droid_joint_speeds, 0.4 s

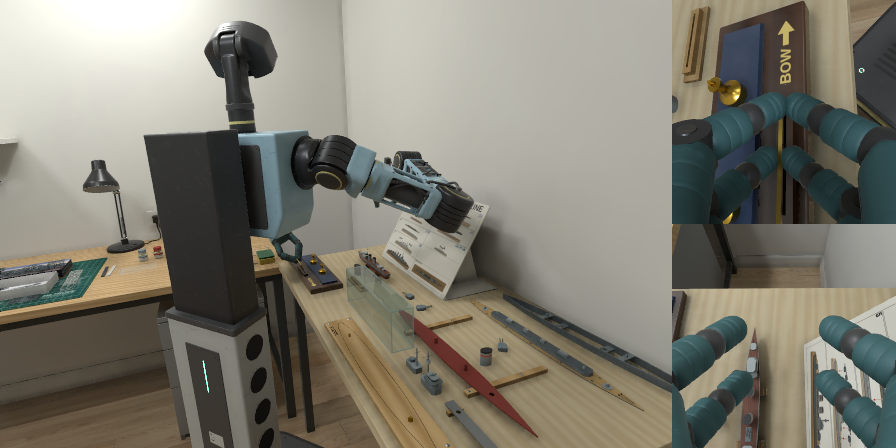R joints 42 53 -40 110 73 -56 82, 559 -140 251, 51 58 -64, 75 -66 0, 39, tips 19 -28 131, 19 27 131, -19 28 131, -19 -28 131. L joints 16 49 -38 107 93 -73 -22, 354 106 77, -20 -71 -67, -68 59 -42, 0, tips 19 8 130, 19 -6 130, -19 -10 131, -19 5 131. Torso joints 731. Base. Camera -670 -658 537, 83 48 -27, 49 -87 -6

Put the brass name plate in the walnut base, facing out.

[0.00, 0.00, 0.00, 0.00, 0.00, 0.00, 0.00, 0.65, 0.000, 0.000, 0.000, 0.000, 0.000, 0.000, 0.000, 0.000, 0.000, 0.000, 0.000, 0.000, -0.02, -0.02, -0.01, -0.04, -0.01, 0.03, -0.04, 1.00, 0.000, 0.000, 0.000, 0.000, 0.000, 0.000, 0.000, 0.000, 0.000, 0.000, 0.000, 0.000, 0.000, 0.000, 0.000, 0.000]
